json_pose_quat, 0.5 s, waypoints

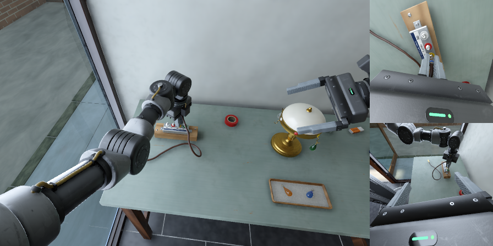R 507 -232 360, 5 87 -49, 98 6 19, 110. L 671 97 77, 0 0 -100, 86 -51 0, 11. Camera 127 9 710, 65 8 -76, 12 -99 0
{"right": {"position": [0.507, -0.232, 0.360], "rotation": [0.305, -0.556, -0.660, -0.403], "gripper": 0.110}, "left": {"position": [0.671, 0.097, 0.077], "rotation": [0.000, 0.868, 0.497, 0.002], "gripper": 0.011}}

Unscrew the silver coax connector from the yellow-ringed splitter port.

{"left": {"rotation": [-0.001, 0.808, 0.590, -0.001], "gripper": 0.026}}
